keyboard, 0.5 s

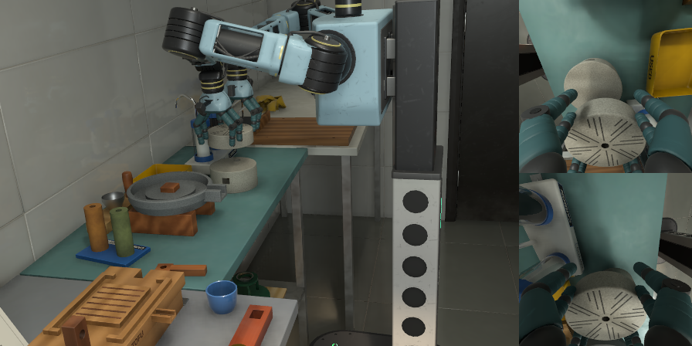R -88 428 1635, -3 100 -6, 92 0 -39, 75, tips 19 -46 131, 19 45 131, -19 51 131, -19 -51 130. L -140 428 1513, 3 100 7, -92 0 39, 75, tips 19 46 131, 19 -46 131, -19 -50 131, -19 51 131. Base. Camera 1367, -2 33 94, 100 7 0

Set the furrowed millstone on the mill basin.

R> a40 r8 s89 e1 middle 0 -4 -1 ring 0 4 -2 L> a41 r9 s89 e1 middle 0 5 -2 ring 0 -5 -2
